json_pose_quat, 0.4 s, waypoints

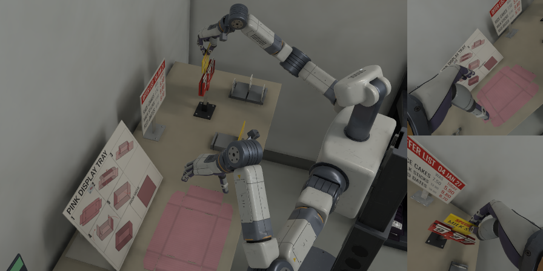R 709 -199 1176, 8 -10 -99, 98 16 6, 0, tips 15 39 124, 24 52 125, 7 54 125, -11 43 56, -22 41 51. L 369 385 1185, 0 0 -100, -100 0 0, 96, tips 15 12 123, 21 -106 124, 4 -106 125, -13 -107 122, -28 -104 102. Base. Camera -9 1149 2219, 33 -63 -70, -86 -50 4
{"right": {"position": [0.709, -0.199, 1.176], "rotation": [0.062, 0.646, 0.761, -0.014], "gripper": 0.000, "thumb": [0.015, 0.039, 0.124], "index": [0.024, 0.052, 0.125], "middle": [0.007, 0.054, 0.125], "ring": [-0.011, 0.043, 0.056], "little": [-0.022, 0.041, 0.051]}, "left": {"position": [0.369, 0.385, 1.185], "rotation": [0.000, 0.707, -0.708, 0.000], "gripper": 0.096, "thumb": [0.015, 0.012, 0.123], "index": [0.021, -0.106, 0.124], "middle": [0.004, -0.106, 0.125], "ring": [-0.013, -0.107, 0.122], "little": [-0.028, -0.104, 0.102]}, "base": [0.000, 0.000, 0.000]}

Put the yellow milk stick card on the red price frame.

{"right": {"position": [0.709, -0.199, 1.168], "rotation": [0.066, 0.651, 0.756, -0.012], "thumb": [0.018, 0.055, 0.118], "index": [0.021, 0.041, 0.121], "middle": [0.005, 0.047, 0.121], "ring": [-0.010, 0.043, 0.056], "little": [-0.021, 0.041, 0.052]}, "left": {"position": [0.368, 0.385, 1.185]}}
